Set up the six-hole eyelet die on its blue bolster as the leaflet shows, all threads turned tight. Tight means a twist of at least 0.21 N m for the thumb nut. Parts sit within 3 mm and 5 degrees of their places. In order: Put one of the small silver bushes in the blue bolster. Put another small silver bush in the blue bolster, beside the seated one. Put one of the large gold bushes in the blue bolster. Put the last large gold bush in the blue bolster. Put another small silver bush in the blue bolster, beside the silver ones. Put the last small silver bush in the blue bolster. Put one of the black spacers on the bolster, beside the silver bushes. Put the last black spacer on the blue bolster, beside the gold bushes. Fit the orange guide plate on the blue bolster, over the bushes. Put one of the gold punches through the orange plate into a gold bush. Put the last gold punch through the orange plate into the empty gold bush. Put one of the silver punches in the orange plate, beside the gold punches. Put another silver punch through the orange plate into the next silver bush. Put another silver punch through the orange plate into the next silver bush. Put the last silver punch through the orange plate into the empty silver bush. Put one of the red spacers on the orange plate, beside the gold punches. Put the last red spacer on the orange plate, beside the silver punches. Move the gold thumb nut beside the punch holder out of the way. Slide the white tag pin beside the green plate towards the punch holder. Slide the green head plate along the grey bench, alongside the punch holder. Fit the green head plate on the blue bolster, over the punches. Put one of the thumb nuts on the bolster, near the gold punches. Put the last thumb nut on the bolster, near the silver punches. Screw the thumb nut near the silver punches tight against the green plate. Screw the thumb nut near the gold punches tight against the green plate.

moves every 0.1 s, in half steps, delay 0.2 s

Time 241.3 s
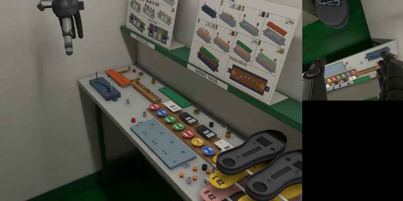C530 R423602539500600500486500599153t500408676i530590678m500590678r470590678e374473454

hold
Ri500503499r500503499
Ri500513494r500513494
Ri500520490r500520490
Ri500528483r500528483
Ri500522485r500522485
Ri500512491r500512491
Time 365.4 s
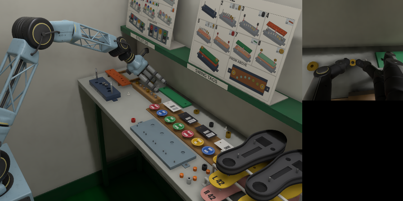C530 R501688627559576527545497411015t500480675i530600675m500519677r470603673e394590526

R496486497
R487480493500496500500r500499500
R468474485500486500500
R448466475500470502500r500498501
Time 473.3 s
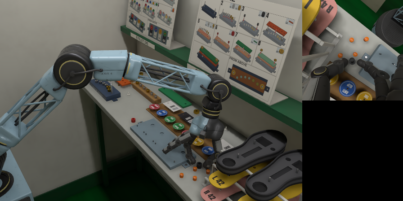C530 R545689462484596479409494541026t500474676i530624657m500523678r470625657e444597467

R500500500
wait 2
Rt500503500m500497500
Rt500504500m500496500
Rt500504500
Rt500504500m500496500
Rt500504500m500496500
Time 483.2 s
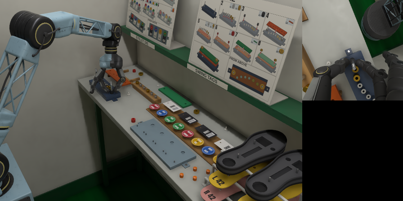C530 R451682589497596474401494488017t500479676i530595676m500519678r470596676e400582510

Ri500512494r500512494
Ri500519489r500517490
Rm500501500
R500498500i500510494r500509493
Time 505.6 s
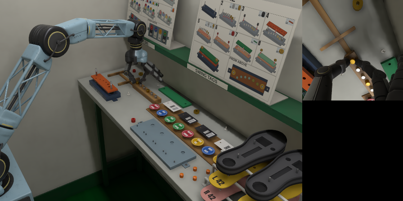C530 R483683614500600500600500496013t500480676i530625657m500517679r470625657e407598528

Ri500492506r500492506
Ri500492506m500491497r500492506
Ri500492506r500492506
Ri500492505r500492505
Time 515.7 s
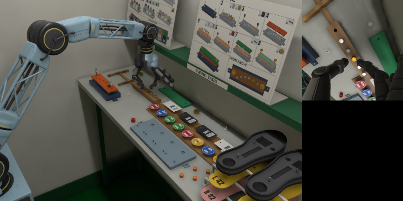C530 R496679591500600500600500496024t500475676i530625657m500522678r470623659e410591516

R511506498
R509512498
R502514498
R500516500
R500514500
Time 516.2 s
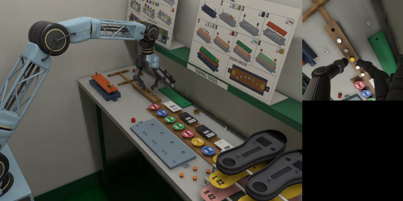C530 R497680591500600500600500496024t500475676i530625657m500522678r470623659e411592516

R500510500
R500504500
hold
R500502500
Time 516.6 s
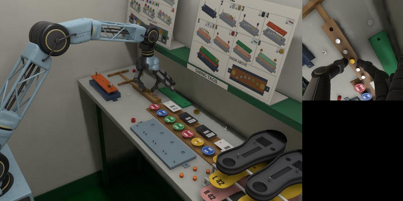C530 R497683591500600500600500496024t500475676i530625657m500522678r470623659e411592517

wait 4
Rt500503500m500496500r500502498
R500500498t500505500m500495500
Rm500495500
Rt500505500m500494500
Rt500505500m500495500
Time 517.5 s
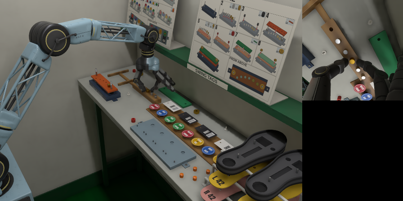C530 R497683591500600500600500496019t500477676i530625657m500520678r470622659e411592517

Rt500501500m500499500
Rt500503499i500498502m500495498r500502498
Rt500505498i500493506m500490496r500498502
Rr500493506
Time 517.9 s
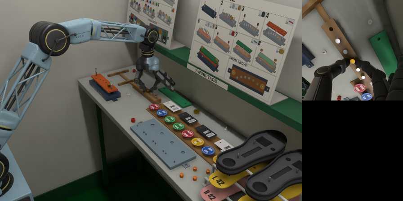C530 R497683590500600500600500496013t500480676i530625657m500517679r470622659e411592517

Rt500507497i500492506m500490496r500491507
Rt500506498i500492506r500491507
Ri500492506r500493505
Ri500492505r500495503
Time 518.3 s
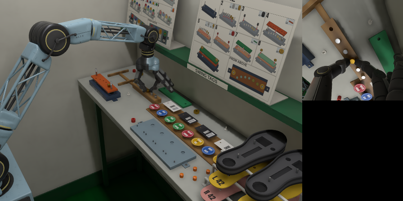C530 R497683590500600500600500496012t500481676i530617664m500515678r470614666e411592517

Ri500492505
Ri500492505r500497502
Ri500492505r500494503
Ri500492505
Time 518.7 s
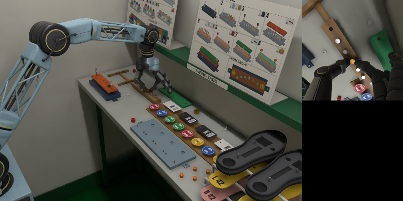C530 R497683590500600500600500496012t500481676i530608669m500515678r470608670e411592517

R500502500
Ri500497501r500495502
Rr500495503
Rr500494503
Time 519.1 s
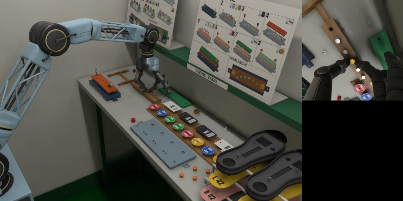C530 R497683590500600500600500496011t500481676i530599675m500515678r470602673e411592517

Ri500497501
hold
R500500500
R500496500
R500486500
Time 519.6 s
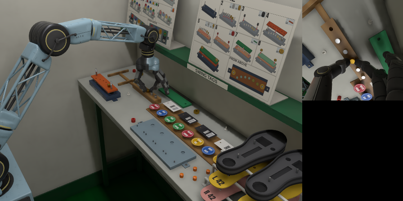C530 R497683590500600500600500496011t500481676i530595676m500515678r470595676e411592517

R500476500
R500466500
R498460502
R487464505
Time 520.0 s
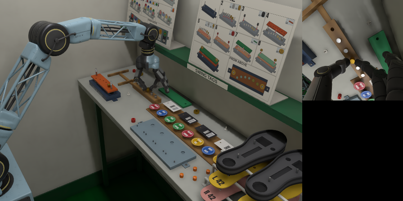C530 R497680591500600500600500496012t500481676i530595676m500515678r470595676e411592516

R469472510
R439484520
R411492526
R385490531
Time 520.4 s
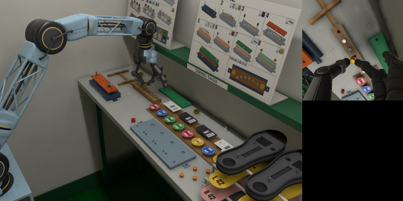C530 R493673592500600500600500496012t500481676i530595676m500515678r470595676e409590516

R372486528
R364478525
R368478517
R383480504e449462461
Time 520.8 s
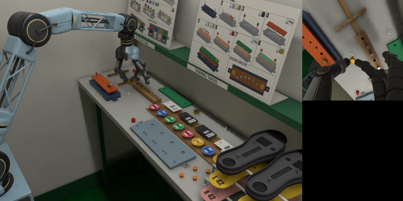C530 R469671598500600500600500496012t500481676i530595676m500515678r470595676e396582513

R403488494e464468458
R443506490
R475522495
R496520497
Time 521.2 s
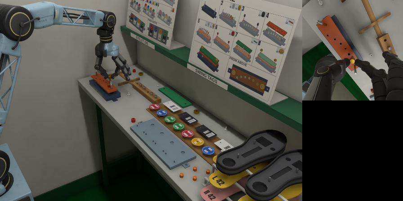C530 R447668599501600500600499496012t500481676i530595676m500515678r470595676e384574506

hold
R500498500
hold
hold
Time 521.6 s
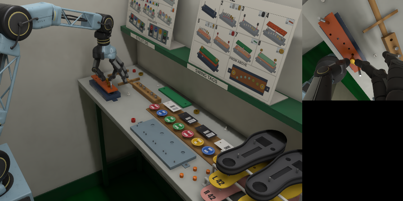C530 R445671598500600500600500496012t500481676i530595676m500515678r470595676e383573505

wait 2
R501502506
R500502512
R500502512
R501502506
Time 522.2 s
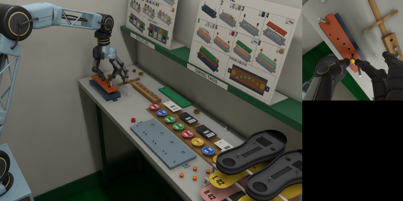C530 R445671599500600500600500496012t500481676i530595676m500515678r470595676e384574505

hold
R500502500
hold
R500502498
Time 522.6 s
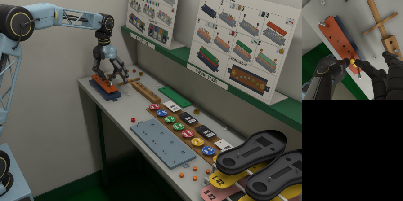C530 R446672601500600500600500496012t500481676i530595676m500515678r470595676e384575507

R500504498
R501506496
R498506498
hold
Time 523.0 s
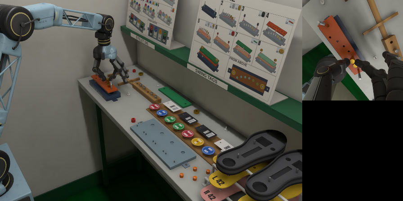C530 R446672600500600500600500496012t500481676i530595676m500515678r470595676e384574507

R500502500
hold
hold
hold
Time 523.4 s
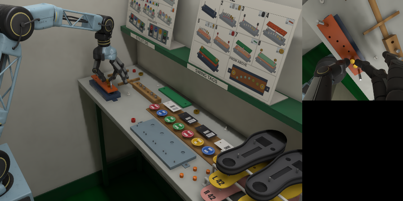C530 R445673600500600500600500496012t500481676i530595676m500515678r470595676e384574507

hold
R500502500t500507497m500492497r500499500
R500506500
R500508500
R500508500
R500508500
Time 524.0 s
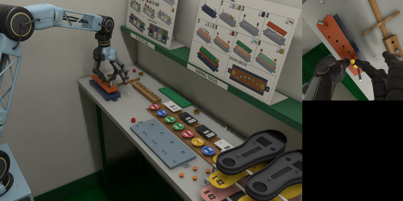C530 R446674600500600500600500496011t500481676i530595676m500516678r470594676e384575507

R500508500
R500508500
R500508500
R500508500
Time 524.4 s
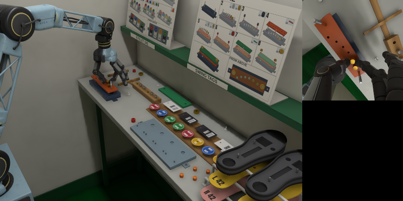C530 R446675600500600500600500496011t500482675i530595676m500516678r470594676e385575507

R500506500
Rt500504499m500490497
hold
R498506500
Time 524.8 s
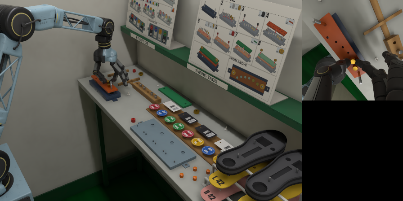C530 R446676600500600500600500496011t500483675i530595676m500517678r470594676e385575507

hold
hold
hold
R498502500
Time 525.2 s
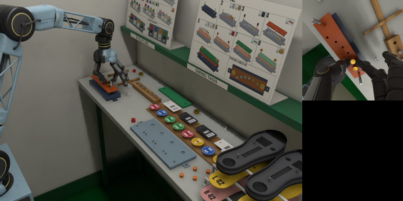C530 R446676600500600500600500496011t500482675i530595676m500516678r470594676e385575508

R498498500
hold
R496500499
hold
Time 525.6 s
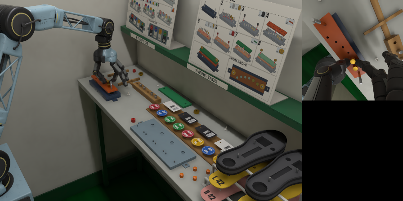C530 R445676600500600500600500496011t500482675i530595676m500516678r470594676e385575507

R498502500
R498504502
R498506500
hold
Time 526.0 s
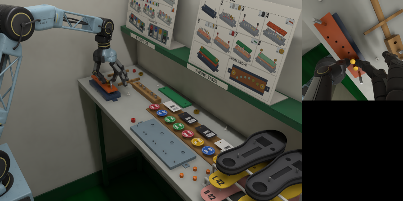C530 R445676600500600500600500496011t500482675i530595676m500516678r470594676e384575507

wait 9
Rt500502499m500495498
R498502500t500501500m500499500
Rt500499500m500501500
hold
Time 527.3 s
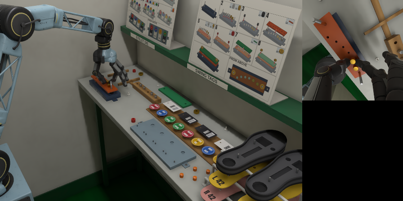C530 R445676600500600500600500496011t500482675i530595676m500516678r470594676e384575507

Rt500498500m500501500
Rt500498500
Rt500495500i500502499m500505500r500502499
R502500500t500495500i500515492m500506499r500515492
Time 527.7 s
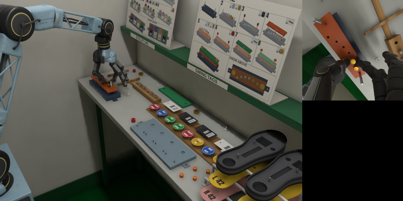C530 R445677600500600500600500496014t500481675i530595676m500518679r470594676e384575507

Ri500520489m500506499r500517491
Ri500520488r500517490
R500498500i500516489m500500501r500515489
Ri500511491m500499500r500513490
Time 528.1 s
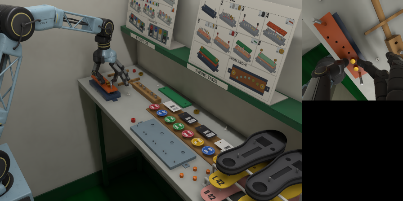C530 R445677600500600500600500496024t500476675i530607670m500523678r470606671e384575507

R500498500m500498500r500510492
Ri500504496
R500498500r500503498
Ri500505496
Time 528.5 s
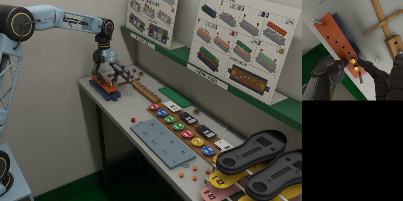C530 R445676600500600500600500496025t500475675i530621660m500523678r470622659e384575507

Ri500503497
R500492498i500503497
R502478498
R519464496
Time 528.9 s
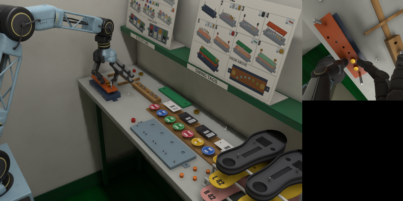C530 R445676600500600500600500496024t500475675i530624658m500523678r470625657e384575507

R545460491
R577474492
R602498499
R614522510
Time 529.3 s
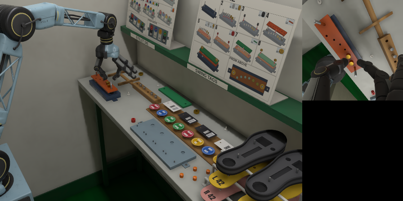C530 R451669599500600500600500496024t500475675i530625657m500523678r470625657e385575507

R615536518
R601538523
R585536526
R562528525
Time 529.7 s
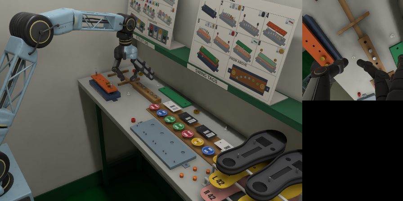C530 R471672601499600500600501497024t500475675i530625657m500523678r470625657e398583514

R543518519
R522510513
R509504506
hold
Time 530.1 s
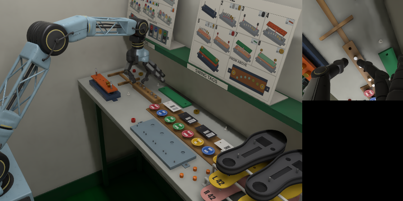C530 R485679606499600500600501497024t500475675i530625657m500523678r470625657e408593521

hold
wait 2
R507502497t500499500
R513506497t500503499i500498502m500495498r500499501
R513512499t500500501i500500501m500499500r500500499
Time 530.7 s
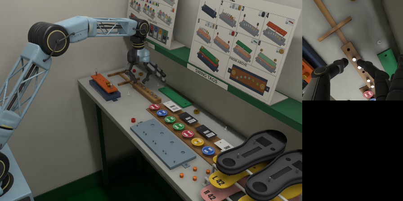C530 R486679606500600500600500496024t500475675i530625657m500523678r470625657e408594522

R504516501t500501500m500498500r500499500
R500516500t500506498i500497503m500491497r500498502
R500514500t500501500i500500499m500500501r500503497
R500510500t500505499i500499500m500494499r500503497
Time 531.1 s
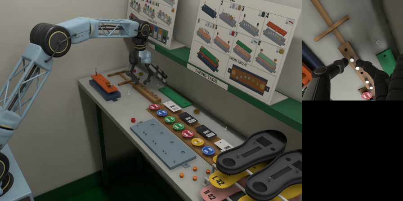C530 R488681606500600500600500496022t500476676i530625657m500521677r470622660e410595522

Rt500498501i500502498m500505502r500505496
Ri500502498r500503497
hold
Rt500498501r500505496
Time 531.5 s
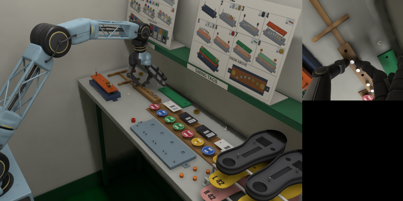C530 R488683606500600500600500496014t500479675i530623658m500516677r470620661e410596523

Rr500503497
Rt500498501r500505496
Rr500502498
Rt500500501m500499500
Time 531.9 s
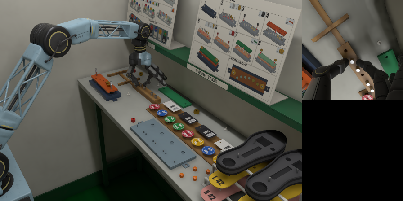C530 R488683606500600500600500496020t500478675i530624657m500520678r470623659e410596522

Rt500504500m500496500
Rt500505500
Rt500505500m500495500
Rt500505500m500495500
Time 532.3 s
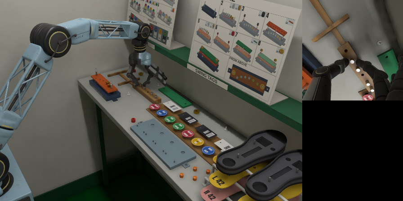C530 R487683606500600500600500496017t500479676i530624657m500519678r470625657e410596522

Rt500505500m500495500
Rt500502499i500500501m500498499
Rt500504498i500498503m500494497r500495504
Rt500505497i500493506m500491496r500493506
Rm500492497r500493506
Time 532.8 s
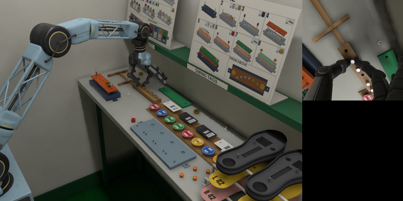C530 R487683606500600500600500496011t500482676i530625656m500516678r470625657e410596522

Rt500506498i500489509m500491497r500492506
Rt500504499m500494498r500492506
Rt500503500i500499500m500496499r500492506
Ri500503498r500493505
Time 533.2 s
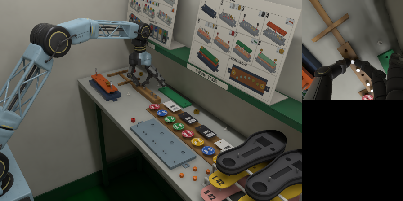C530 R488683606500600500600500496009t500482675i530613667m500515678r470617663e410596522

Rt500503499i500504497r500497502
Rt500504499i500500499m500494498
Rt500504498i500499500m500493497r500499500
Rt500505498m500492497r500497502
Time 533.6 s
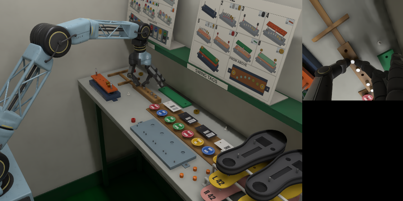C530 R488683606500600500600500496010t500482676i530614666m500515678r470608669e410596522

Ri500502498r500495503
Ri500502498r500493504
Rt500504499m500494498r500496502
Rt500505498i500505497m500493497r500497501
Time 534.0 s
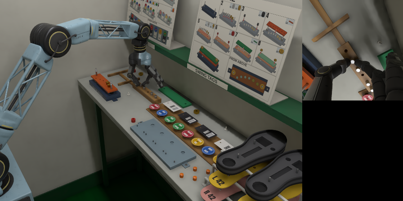C530 R488683606500600500600500496009t500482676i530607671m500515678r470605671e410596522

Ri500505496m500492497r500497501
Ri500504497m500491497r500496502
Rm500493497r500496502
Rt500504499i500504497m500494498r500498501
Ri500507495r500503499
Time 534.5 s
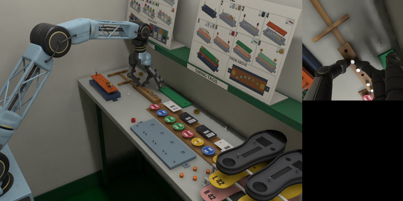C530 R488683606500600500600500496009t500483676i530606672m500515678r470600674e410596522

R500498498t500503499i500509494m500495498r500506497
R500494498t500504499m500494498r500506497
R500486500t500503499m500495498
R500478500i500506496m500496498r500504497
R500470500i500505496r500505497
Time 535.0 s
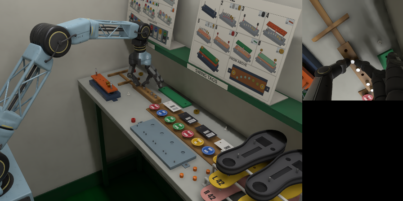C530 R488683606500600500600500496010t500482676i530609670m500515678r470602673e410595522

R500464500i500505496r500505497
R492464498r500504498
R480468498500498500500i500499500
R452480496500494500500
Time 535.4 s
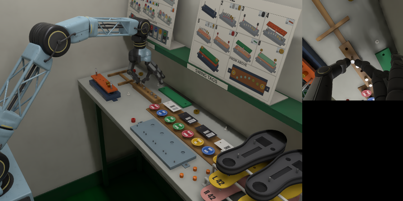C530 R488677606500600500600500496010t500482676i530614666m500515678r470608670e409595522

R425490497500488500500i500497502
R396492497500482500500i500497502
R381484502500476500500
R374476504500476500500i500497502m500495499
